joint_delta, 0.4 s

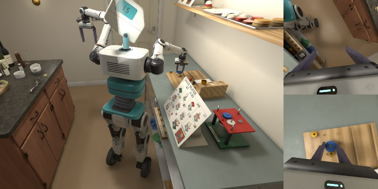R joints 101 -16 124 66 86 57 -64, 656 -331 59, 34 7 -94, 21 -98 0, 48. L joints 138 -9 93 86 43 97 101, 329 501 384, 0 0 -100, 0 100 0, 128. Torso joints 396. Base. Camera -961 -508 835, 77 29 -56, 35 -94 -1

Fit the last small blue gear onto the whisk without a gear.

R641477569745480429486490 L500500500501500499499500 B500500500
